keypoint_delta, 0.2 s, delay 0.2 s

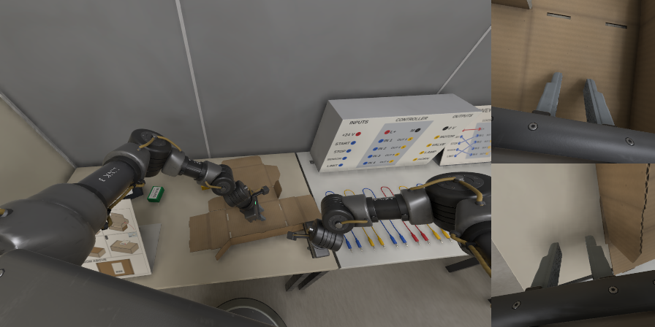R 238 731 258, 6 97 25, -16 -23 96, 33. L 68 738 375, 49 87 7, 12 2 -99, 30. Base. Camera 1543, 0 74 67, 100 0 0

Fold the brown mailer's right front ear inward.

R468509498514494507522509464 L452491479489508504480510502 B500500500
